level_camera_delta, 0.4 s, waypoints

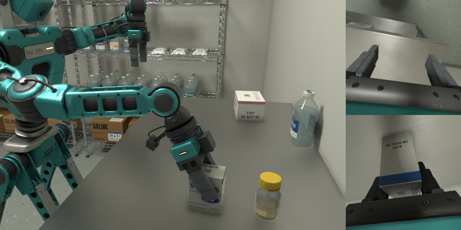R 81 352 510, 46 88 -14, 29 0 96, 54. L -136 200 1147, 0 100 0, 21 0 98, 94. Camera 405, 0 35 94, 100 0 0

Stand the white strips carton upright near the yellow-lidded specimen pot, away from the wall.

R500500500500500500540 L500500500
